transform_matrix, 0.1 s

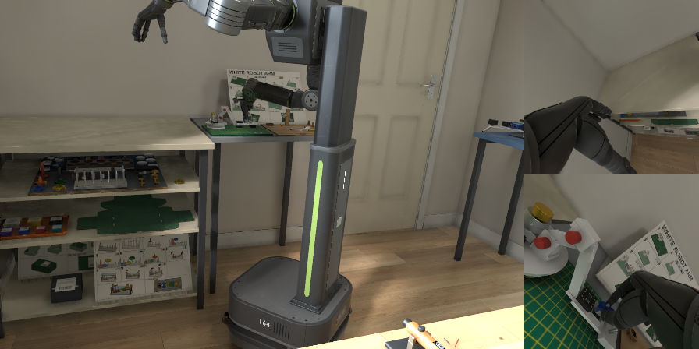R 455 -301 861, 2 -29 -96, 75 -63 20, 1, tips 13 30 105, 14 50 105, 6 38 53, -8 36 47, -18 35 43. L 380 403 1195, 0 0 -100, -100 0 0, 81, tips 13 10 103, 18 -89 104, 3 -90 105, -11 -90 102, -24 -88 86. Base. Camera -635 1472 1205, 46 -84 -29, -86 -50 6
right matrix: 0.658 0.753 0.018 0.455 0.724 -0.625 -0.290 -0.301 -0.207 0.204 -0.957 0.861; gripper: 0.001; thumb: 0.013 0.030 0.105; index: 0.014 0.050 0.105; middle: 0.006 0.038 0.053; ring: -0.008 0.036 0.047; little: -0.018 0.035 0.043
left matrix: -0.001 -1.000 -0.002 0.380 -1.000 0.001 -0.003 0.403 0.003 0.002 -1.000 1.195; gripper: 0.081; thumb: 0.013 0.010 0.103; index: 0.018 -0.089 0.104; middle: 0.003 -0.090 0.105; ring: -0.011 -0.090 0.102; little: -0.024 -0.088 0.086
base: 0.000 0.000 0.000

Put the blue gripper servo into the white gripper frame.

right matrix: 0.679 0.734 0.021 0.455 0.706 -0.644 -0.294 -0.302 -0.202 0.214 -0.956 0.857; gripper: 0.000; thumb: 0.015 0.039 0.102; index: 0.015 0.041 0.102; ring: -0.008 0.037 0.047
